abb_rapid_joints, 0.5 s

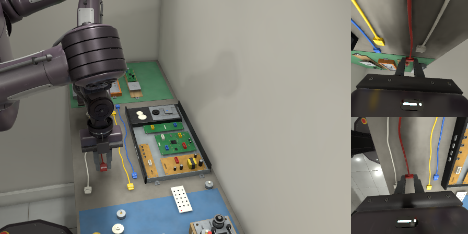R joints 119 23 -131 128 -55 5 -85, 345 -115 45, 0 -5 -100, 100 3 0, 21. L joints 114 -4 -143 117 -73 13 -75, 348 232 29, 0 68 -73, -100 -2 -2, 21. Torso joints 726. Base. Camera 296 -869 774, 26 76 -59, 96 -27 7
T_ROB_R: MoveAbsJ [119.1,22.6,-131.0,127.5,-54.9,5.3,-84.8], vmax, fine, tool0;
T_ROB_R: g_MoveTo 21.2;
T_ROB_L: MoveAbsJ [113.5,-3.7,-143.5,116.6,-73.3,13.1,-75.1], vmax, fine, tool0;
T_ROB_L: g_MoveTo 21.2;
Set_torso [726.3];
Set_base [0.0,0.0,0.0];

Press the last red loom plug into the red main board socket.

T_ROB_R: MoveAbsJ [120.6,26.1,-130.5,129.3,-54.7,3.9,-81.7], vmax, fine, tool0;
T_ROB_R: g_MoveTo 0.0;
T_ROB_L: MoveAbsJ [127.6,14.3,-135.5,126.0,-70.0,11.3,-59.8], vmax, fine, tool0;
T_ROB_L: g_MoveTo 0.0;
